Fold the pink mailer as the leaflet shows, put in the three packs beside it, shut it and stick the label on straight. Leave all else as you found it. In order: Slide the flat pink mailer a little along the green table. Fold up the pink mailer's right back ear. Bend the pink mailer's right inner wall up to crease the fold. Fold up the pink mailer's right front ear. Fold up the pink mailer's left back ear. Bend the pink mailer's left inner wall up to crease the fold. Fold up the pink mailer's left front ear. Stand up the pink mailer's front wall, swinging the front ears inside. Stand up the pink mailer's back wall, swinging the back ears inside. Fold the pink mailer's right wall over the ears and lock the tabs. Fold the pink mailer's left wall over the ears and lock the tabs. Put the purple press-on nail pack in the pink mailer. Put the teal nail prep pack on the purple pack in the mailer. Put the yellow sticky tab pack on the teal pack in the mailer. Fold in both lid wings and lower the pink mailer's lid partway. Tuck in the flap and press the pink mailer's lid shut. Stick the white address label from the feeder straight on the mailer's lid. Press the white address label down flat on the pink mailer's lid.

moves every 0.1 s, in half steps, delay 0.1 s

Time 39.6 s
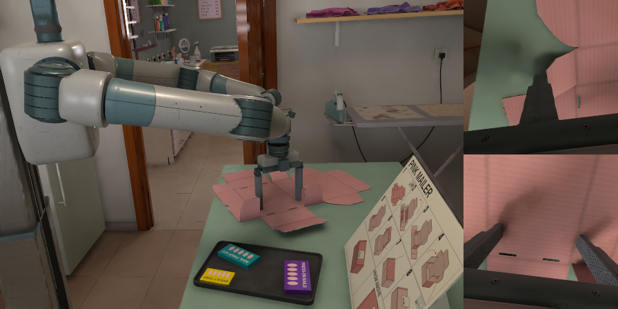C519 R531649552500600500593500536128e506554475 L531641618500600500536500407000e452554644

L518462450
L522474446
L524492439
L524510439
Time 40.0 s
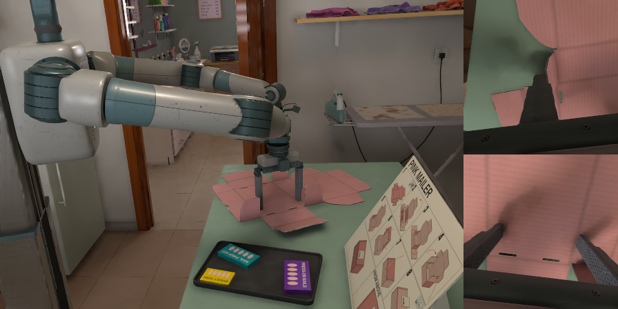C519 R531649552500600500593500536128e506554475 L534635609500600500536500407000e456551641

L524528439
L521538445
L517544455
L512546465
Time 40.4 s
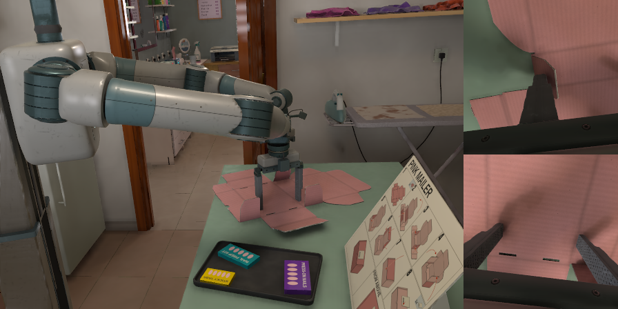C519 R531649552500600500593500536128e506554475 L538640599500600500536500407000e461554632

L508546477
L504540487
L500526494
L499512499
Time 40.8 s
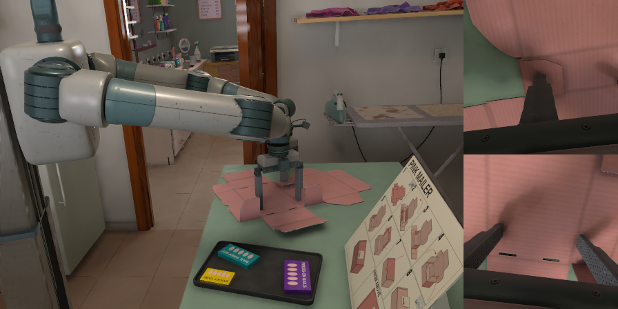C519 R531649552500600500593500536128e506554475 L539647595500600500536500407000e463559626

R497514497
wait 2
L496482504e501486504
L493460513e496472518
L488444527e489464534
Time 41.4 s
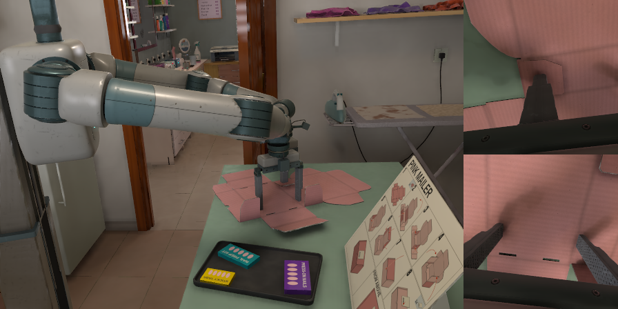C519 R531649552500600500593500536128e506554475 L539647595500600500536500407000e463559626

L482442541
L476454553
L469470562
L454486567
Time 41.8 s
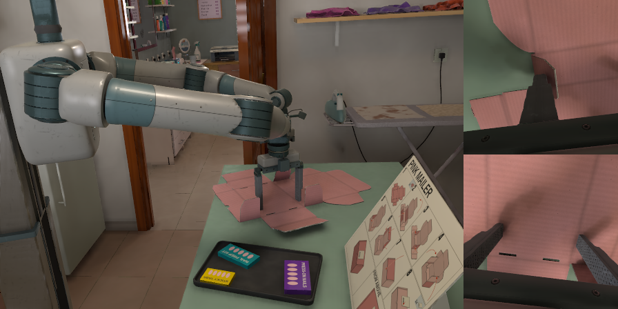C519 R531649552500600500593500536128e506554475 L537638601500600500536500407000e460553633

L437498567
L414506567e431496584
L400510567e422494588
L390512569
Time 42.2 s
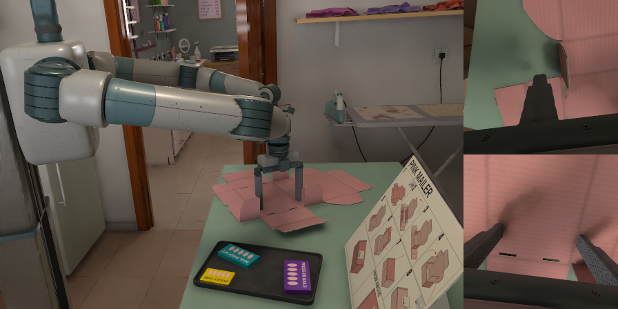C519 R531649552500600500593500536128e506554475 L527637613500600500536500407000e450552647

L387514569
L389514567
L393516563
L414530550
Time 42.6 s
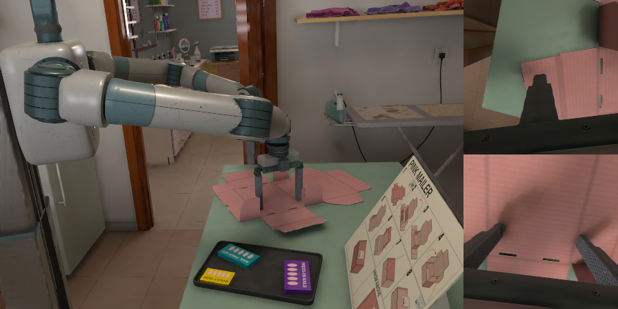C519 R531649552500600500593500536128e506554475 L508639626501600500536500407000e434551663

L441544532
L470550510
L490546496
L503530486e514512489
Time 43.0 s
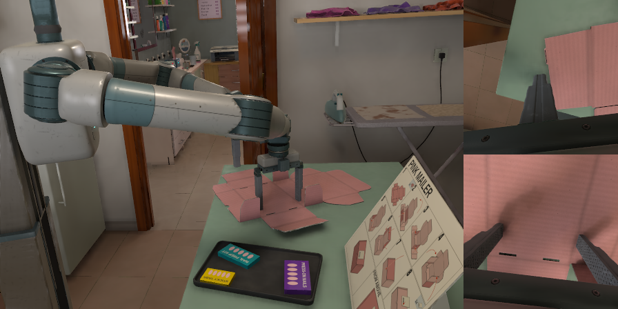C519 R531649552500600500593500536128e506555475 L496646633500600500536500407000e423553669

L508512480
L507490482
L504476487
L504462487
